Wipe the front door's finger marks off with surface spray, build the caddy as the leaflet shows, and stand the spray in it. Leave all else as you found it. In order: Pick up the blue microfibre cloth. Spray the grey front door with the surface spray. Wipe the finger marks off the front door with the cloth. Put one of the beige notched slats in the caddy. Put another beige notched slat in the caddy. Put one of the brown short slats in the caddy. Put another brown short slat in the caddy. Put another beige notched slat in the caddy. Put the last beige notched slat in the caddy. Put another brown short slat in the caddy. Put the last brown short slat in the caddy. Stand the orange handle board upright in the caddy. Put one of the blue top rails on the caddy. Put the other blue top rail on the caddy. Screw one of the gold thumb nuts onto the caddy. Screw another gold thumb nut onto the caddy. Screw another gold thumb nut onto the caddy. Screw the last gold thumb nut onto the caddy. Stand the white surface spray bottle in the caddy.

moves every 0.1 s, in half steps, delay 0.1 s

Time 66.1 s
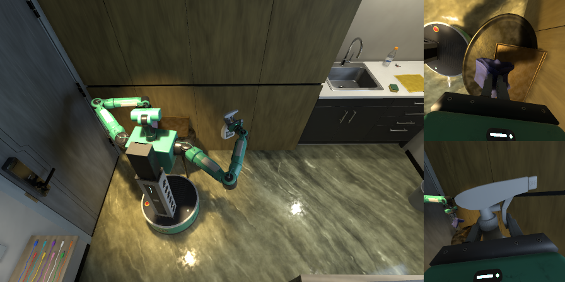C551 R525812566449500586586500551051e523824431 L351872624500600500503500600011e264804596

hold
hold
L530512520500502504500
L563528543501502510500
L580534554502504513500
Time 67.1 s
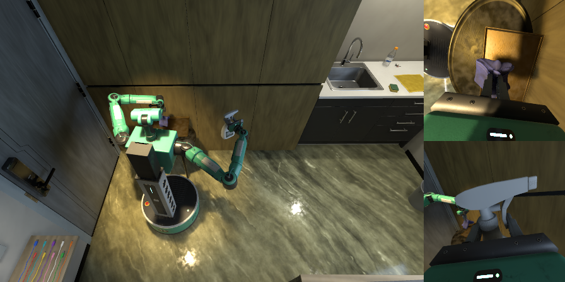C551 R525812566449500586586500551051e523824431 L377883641487599500506500600011e301805616

L578532553503502511500
L574532552503502511500
L567538548501504510500
L559544541501504510500
L545554531
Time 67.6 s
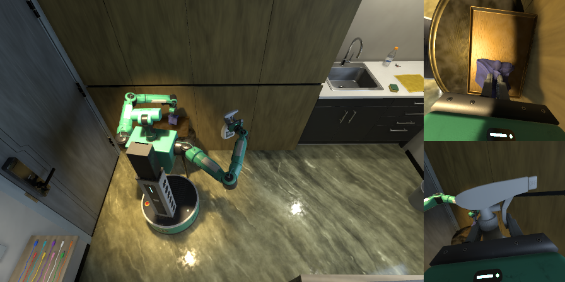C551 R525812566449500586586500551051e523824431 L397892655476597501508501600010e329813621

L529562522503502502500
L510572511
L501578503
L498582499
L498578499
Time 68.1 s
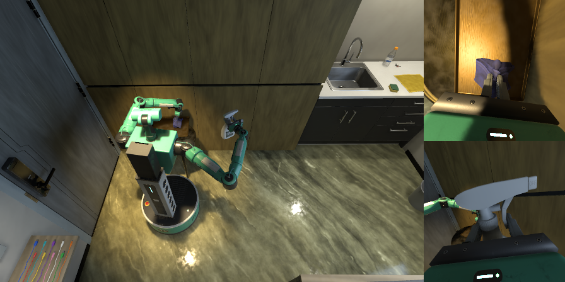C551 R525812566449500586586500551051e523824431 L403911659474597502508500600010e338826621

L498560499
L498540499
L498530499
L498528496
L498528499
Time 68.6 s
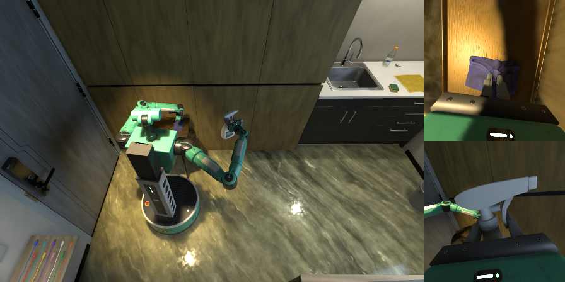C551 R525812566449500586586500551051e523824431 L403925659474597503508500600010e340834621

L498526499500500500540
L498516499500500500540
L498504499500500500531
hold
hold
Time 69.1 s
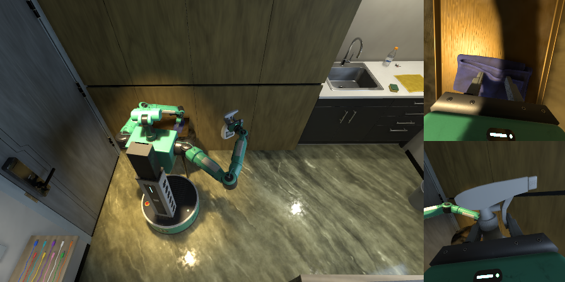C551 R525812566449500586586500551051e523824431 L403930659474597502508500600055e342837620

hold
hold
hold
L498452499
L497406498e487436506
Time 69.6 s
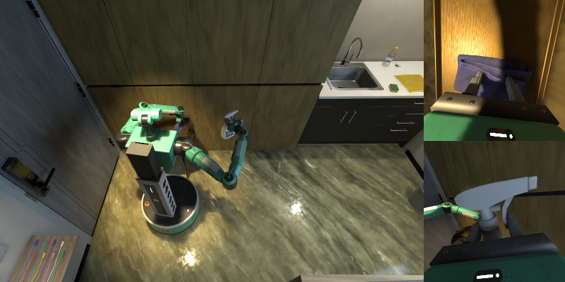C551 R525812566449500586586500551051e523824431 L403929659474597502508500600055e341835621

L497382498e481426505
L494388494500502500500e480436502
L482398487499506497500e467438501
L469406477497512494500
L454414464494520490500
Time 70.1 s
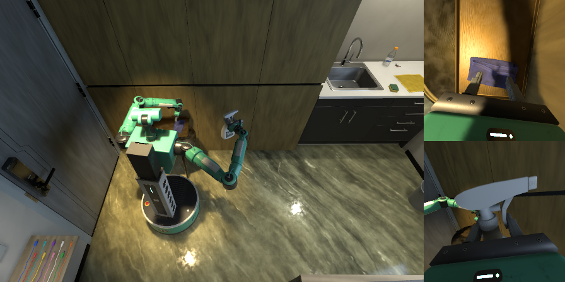C551 R526812566449500586586500551051e523824431 L401901657476597503511500599055e331816621

L439426453494528487500
L432434446495534485500
L428438444493534484500
L428438442493534484500
L427440443493534484500
